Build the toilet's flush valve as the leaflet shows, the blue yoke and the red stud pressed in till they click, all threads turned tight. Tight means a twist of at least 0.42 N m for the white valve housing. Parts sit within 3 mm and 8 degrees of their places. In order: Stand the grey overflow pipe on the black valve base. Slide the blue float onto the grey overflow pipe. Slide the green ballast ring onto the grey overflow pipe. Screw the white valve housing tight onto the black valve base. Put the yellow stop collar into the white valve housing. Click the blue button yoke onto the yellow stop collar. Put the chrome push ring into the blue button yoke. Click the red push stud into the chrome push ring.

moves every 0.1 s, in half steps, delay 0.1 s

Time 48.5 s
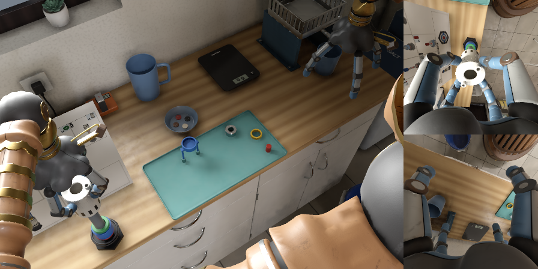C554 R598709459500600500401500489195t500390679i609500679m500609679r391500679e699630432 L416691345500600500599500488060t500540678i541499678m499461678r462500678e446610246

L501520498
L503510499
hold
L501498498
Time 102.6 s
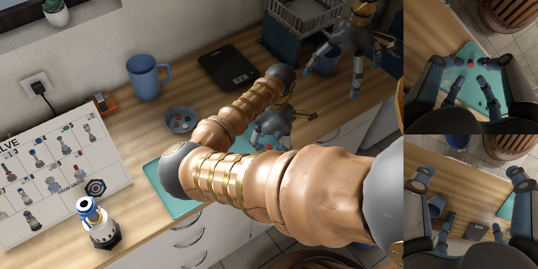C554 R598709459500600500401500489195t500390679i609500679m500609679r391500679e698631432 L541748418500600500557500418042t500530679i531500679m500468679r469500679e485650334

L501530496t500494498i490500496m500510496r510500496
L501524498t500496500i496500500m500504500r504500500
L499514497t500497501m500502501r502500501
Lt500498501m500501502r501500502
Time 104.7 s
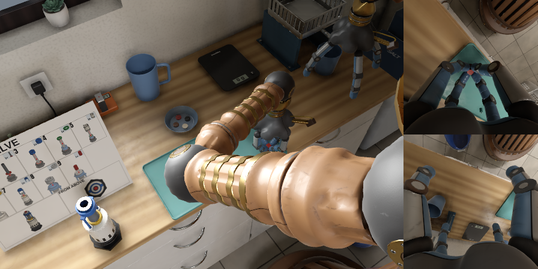C554 R598709459500600500401500489195t500390679i609500679m500609679r391500679e698631432 L541752418500600500557500418012t500515679i516500679m500483678r485500679e486650333

L476448483e469484487
L456452474e459484472
L437458462e449484458
L423462455e444480448
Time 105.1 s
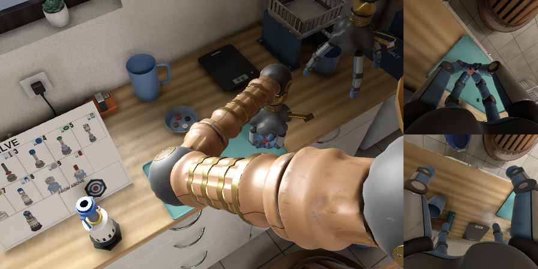C554 R598709459500600500401500489195t500390679i609500679m500609679r391500679e698631432 L534742413500600501557501418012t500515679i516500679m500483678r485500679e476647326

L418462451e444478444
L416460450e445474442
L416462450e449472441
L414462450e452470440
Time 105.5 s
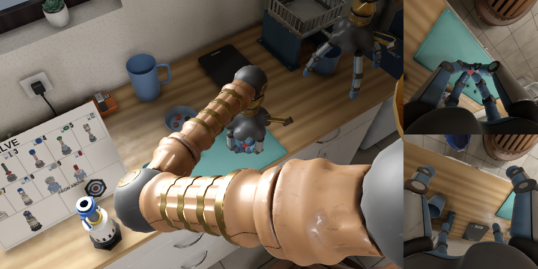C554 R598709459500600500401500489195t500390679i609500679m500609679r391500679e699631432 L518734404500600501557501418012t500515679i516500679m500483678r485500679e466643315

L414462450e454468439
L414460450e458466440
L414460450e460464439
L416462450e464464440
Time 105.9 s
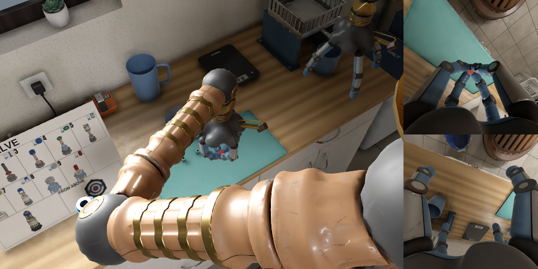C554 R598709459500600500401500489195t500390679i609500679m500609679r391500679e699631432 L497724392500600501557501418012t500515679i516500679m500483678r485500679e454634296

L416462450e468462442
L416460450e472462441
L416460450e474460442
L416462450e478460443
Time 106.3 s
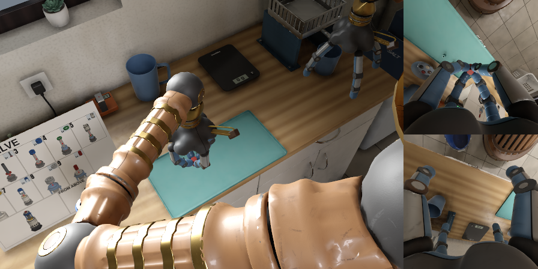C554 R598709459500600500401500489195t500390679i609500679m500609679r391500679e699630432 L480717383500600501557501418012t500515679i516500679m500483678r485500679e448628284

L416462450e480460444
L416460450e484460445
L416460450e487462447
L416462450e489462449
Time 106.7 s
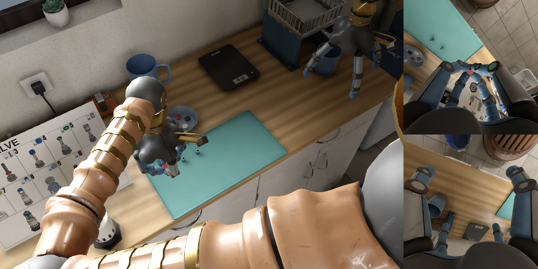C554 R598709459500600500401500489195t500390679i609500679m500609679r391500679e699630432 L461708372500600501557501418012t500515679i516500679m500483678r485500679e444619270

L416462450e491462454
L416460450e493462455
L416460450e494462457
L418462451e497466463
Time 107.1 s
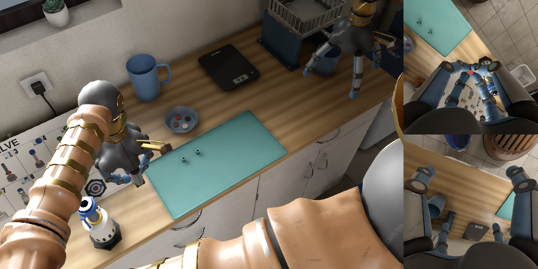C554 R598709459500600500401500489195t500390679i609500679m500609679r391500679e699631432 L440699360500600501557500418012t500515679i516500679m500483678r485500679e442608255

L419462454e497468467
L426466456e498470471
L437472462e499476480
L451486470e500486489
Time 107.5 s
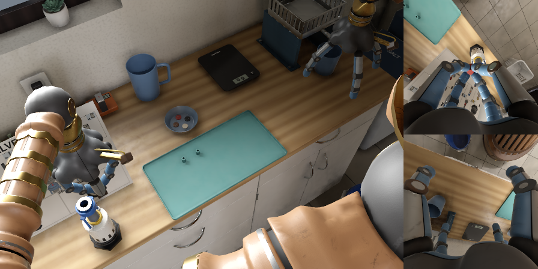C554 R598709459500600500401500489195t500390679i609500679m500609679r391500679e699630432 L422691350500600501557500418012t500515679i516500679m500483678r485500679e442602248

L465502479
L481518487
L492528493
L499526497
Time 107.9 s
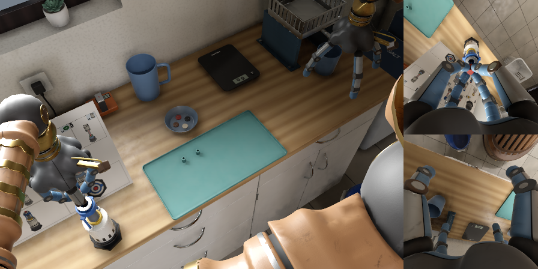C554 R598709459500600500401500489195t500390679i609500679m500609679r391500679e699630432 L416693346501600500557500418012t500515679i516500679m500483678r485500679e443603247

L501516498
Lr517501490
hold
hold
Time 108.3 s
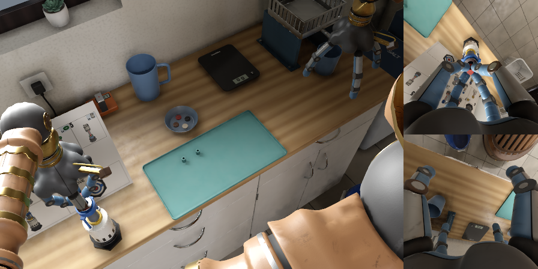C554 R598709459500600500401500489195t500390679i609500679m500609679r391500679e699630432 L415696346500600500557500418012t500515679i516500679m500483678r485500679e443604247

hold
hold
L504500499
hold
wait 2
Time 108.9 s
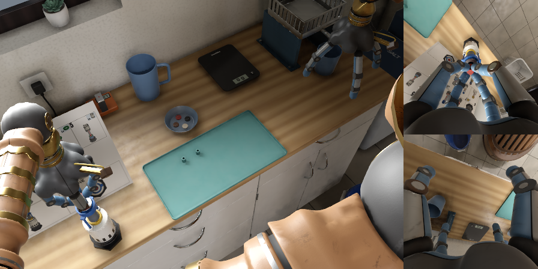C554 R598709459500600500401500489195t500390679i609500679m500609679r391500679e699630432 L416696346500600500557500418012t500515679i516500679m500483678r485500679e443605247

L501500498
L501504496
L502508494
L501510496
L501510498
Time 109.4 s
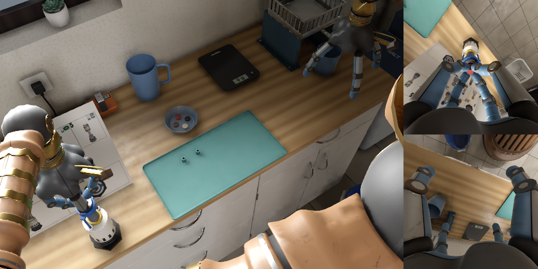C554 R598709459500600500401500489195t500390679i609500679m500609679r391500679e699630432 L415698346500600500557500418012t500515679i516500679m500483678r485500679e443605247

L501510498
L501508498
L503508499
L503510499e497500508
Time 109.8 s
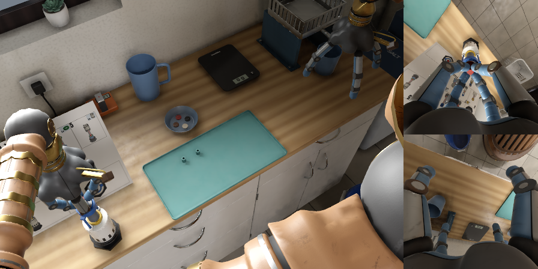C554 R598709459500600500401500489195t500390679i609500679m500609679r391500679e699630432 L415700346500600500557500418012t500515679i516500679m500483678r485500679e444607247

L501510498
L501506498
hold
hold
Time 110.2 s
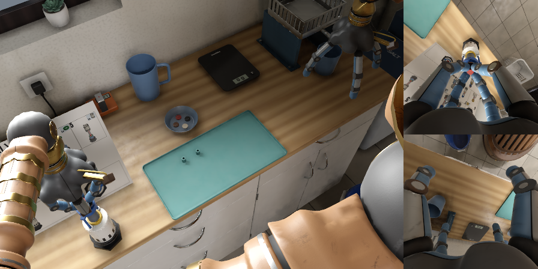C554 R598709459500600500401500489195t500390679i609500679m500609679r391500679e699631432 L415702346500600500557500418012t500515679i516500679m500483678r485500679e444607248

Lt500494496i490500494m500509495r509501495
Lt500499500i499500500m500501500r501500500
Lt500501500i501500500m500499500r499500500
Lt500501500i501500500m500499500r498500500
Lt500502499i502500499m500498499r498500499
Lt500502500i502500500m500498500r497500500
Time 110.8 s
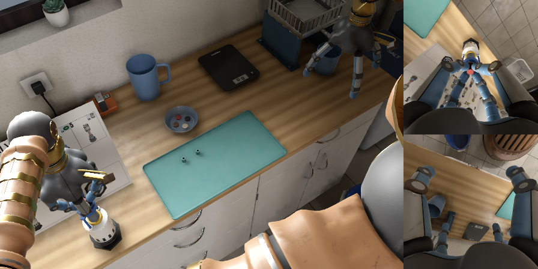C554 R598709459500600500401500489195t500390679i609500679m500609679r391500679e699631432 L415702346500600500557500418016t500517679i518500679m500481679r483500679e444607248

L501492498t500503500i503500500m500497500r497500500
L503484499t500502500m500499500r497500500
L503484499i501500500r498500500
L503488499t500501500r499500500
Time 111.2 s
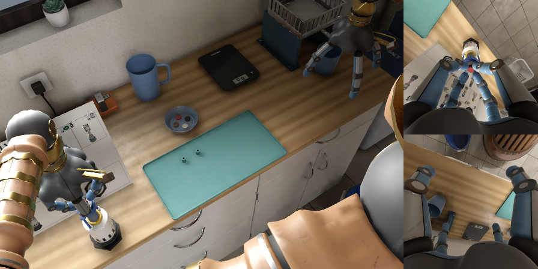C554 R598709459500600500401500489195t500390679i609500679m500609679r391500679e699631432 L415701346500600500557500418021t500520679i521500679m500479679r480500679e444606248

L502492501500498500500
hold
hold
hold
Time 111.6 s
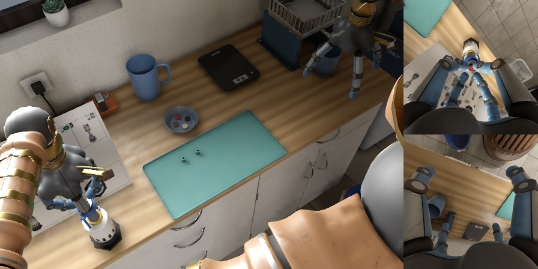C554 R598709459500600500401500489195t500390679i609500679m500609679r391500679e699631432 L416699346500600500557500418022t500521679i521500679m500479679r479500679e443606248

Lt500495500i495500500m500504500r504500500
hold
Lt500495500i495500500m500505500r505500500
Lt500495500i494500500m500505500r505500500
Lt500495500i495500500m500505500r505500500
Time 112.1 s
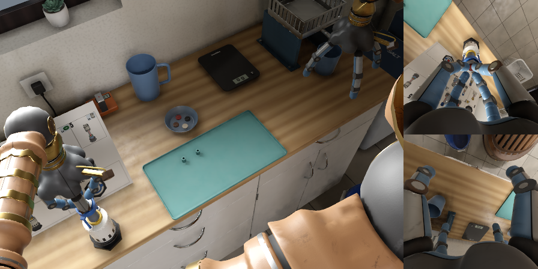C554 R598709459500600500401500489195t500390679i609500679m500609679r391500679e699631432 L416699346500600500557500418012t500515679i516500679m500483679r483500679e443606248

Lt500495500i494500500m500505500r505500500
Lt500495500i494500500m500505500r506500500
Lt500494499i493500499m500506499r506500499
L501502496m500507499r507500499
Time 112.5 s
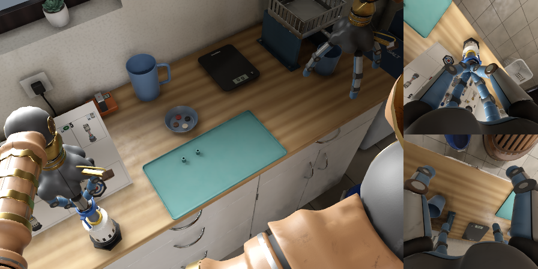C554 R598709459500600500401500489195t500390679i609500679m500609679r391500679e699631432 L416699346500600500557500418004t500511680i512500681m500487680r487500680e443606248

L501506496t500494497i491501495m500507496r508500496
L501510498t500493496i490501494m500509495r509501495
L501512498i490500495
L503516499t500489494i484500491m500514492r515500492
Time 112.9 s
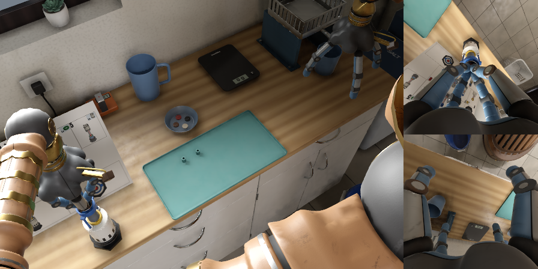C554 R598709459500600500401500489195t500390679i609500679m500609679r391500679e699631432 L415700346500600500557500418002t500510680i511500681m500488680r489500680e444607248

L503520499t500485492i477501487m500521488r521501488
L503520499i478501487m500520488
L503520499t500485491i477501486m500521487r521501487
Lt500484491r522500487
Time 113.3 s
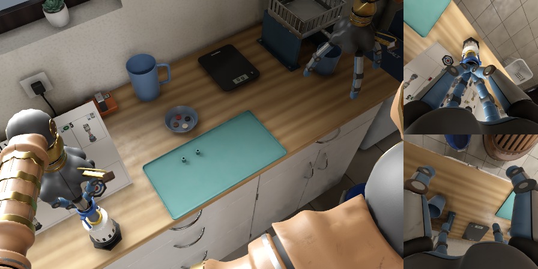C554 R598709459500600500401500489195t500390679i609500679m500609679r391500679e698631432 L415701346499600500558501418000t500509680i511499681m500489680r489500680e444607248

hold
hold
L503504499t500489492i482501488m500516489r517501489
L503486499t500508498i502501495m500496496r497501496
L503462499t500528500i526501499m500470502r469501502e493474495
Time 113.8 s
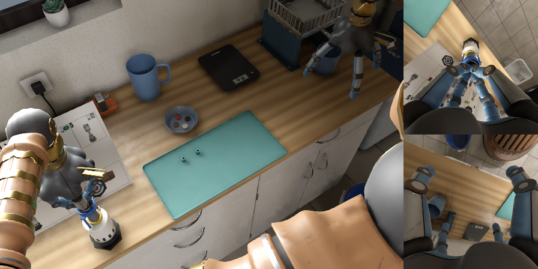C554 R598709459500600500401500489195t500390679i609500679m500609679r391500679e698631432 L415700346500600500557500418002t500511679i511500679m500489678r489500679e444607248

L504440499t500531500i531500500m500472501r471500501
L514434503t500522499i529500501m500473501r473500500
L524438511t500512499m500486499
L534448523i507500500r493500499
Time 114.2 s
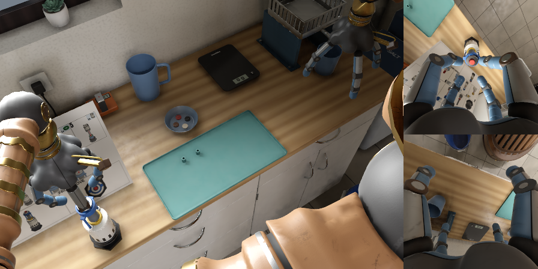C554 R598709459500600500401500489195t500390679i609500679m500609679r391500679e699630432 L418687348500600501558501418064t500541678i542500679m500458679r458500678e442600247

L543462533e488484528
L553474541e488488534
L562482546e489498541
L563486544e491504543
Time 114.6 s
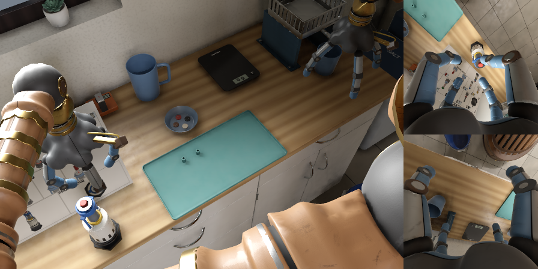C554 R598709459500600500401500489195t500390679i609500679m500609679r391500679e699630432 L429680357500600500558500418070t500545678i544500679m500455679r455500678e440597253

L556488539e491504542
L546490532e493504536
L536492524e496504528
L526496516e497502520
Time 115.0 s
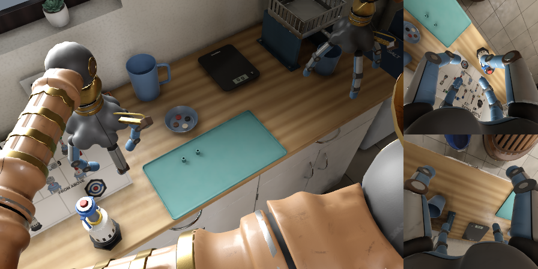C554 R598709459500600500401500489195t500390679i609500679m500609679r391500679e699630432 L439678365500600500558500418070t500545678i544500679m500455679r455500678e438598260

L516498508
L508498503
hold
hold
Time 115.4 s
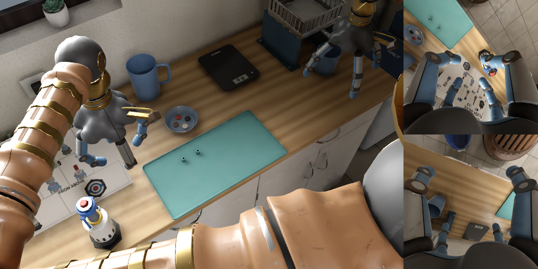C554 R598709459500600500401500489195t500390679i609500679m500609679r391500679e699630432 L441678366500600500557500418070t500545678i544500679m500455679r455500678e438598262

hold
hold
hold
hold
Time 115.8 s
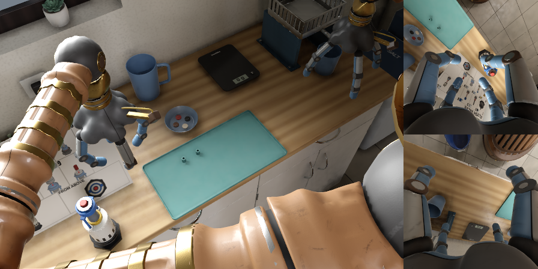C554 R598709459500600500401500489195t500390679i609500679m500609679r391500679e699630432 L441678366500600500557500418070t500545678i544500679m500455679r455500678e438598262

hold
hold
hold
hold
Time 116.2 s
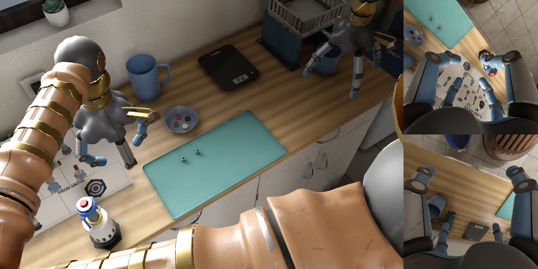C554 R598709459500600500401500489195t500390679i609500679m500609679r391500679e699630432 L441678366500600500557500418070t500545678i544500679m500455679r455500678e438598262

done
